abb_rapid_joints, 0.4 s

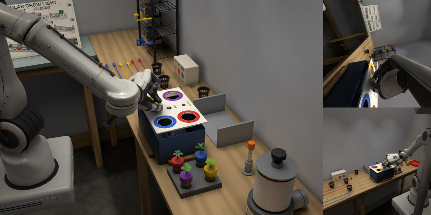R joints 25 -8 136 -82 -87 35, 496 62 168, 64 29 -71, -13 95 27, 5, tips 21 54 176, 34 81 178, 9 80 177, -14 61 79, -31 59 72. Torso joints 470. Base. Camera 303 -970 800, 17 83 -52, 97 -22 -3
MoveAbsJ [24.7,-7.9,136.0,-82.4,-86.7,35.4], vmax, fine, tool0;
g_MoveTo 5.3;
Set_thumb [21.4,53.6,176.0];
Set_index [33.7,80.9,177.8];
Set_middle [9.0,79.6,177.1];
Set_ring [-14.4,60.7,79.2];
Set_little [-31.1,59.2,72.1];
Set_torso [470.3];
Set_base [0.0,0.0,0.0];

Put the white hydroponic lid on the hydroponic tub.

MoveAbsJ [24.8,-6.8,136.8,-82.1,-85.9,33.2], vmax, fine, tool0;
g_MoveTo 0.0;
Set_thumb [27.4,86.8,162.0];
Set_index [29.4,59.0,167.9];
Set_middle [7.8,65.3,170.0];
Set_ring [-14.9,60.8,79.1];
Set_little [-30.5,59.1,72.2];
